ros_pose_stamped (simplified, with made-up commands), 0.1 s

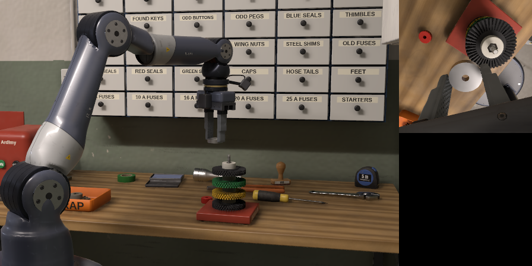R 531 -193 208, 0 1 -100, -47 -88 -1, 40. Camera -778 -781 406, 89 43 -13, 44 -90 0
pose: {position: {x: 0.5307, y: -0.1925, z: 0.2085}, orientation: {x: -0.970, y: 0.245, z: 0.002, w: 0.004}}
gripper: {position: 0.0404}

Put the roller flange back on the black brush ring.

pose: {position: {x: 0.5194, y: -0.2297, z: 0.1969}, orientation: {x: -0.970, y: 0.245, z: 0.002, w: 0.002}}
gripper: {position: 0.0310}
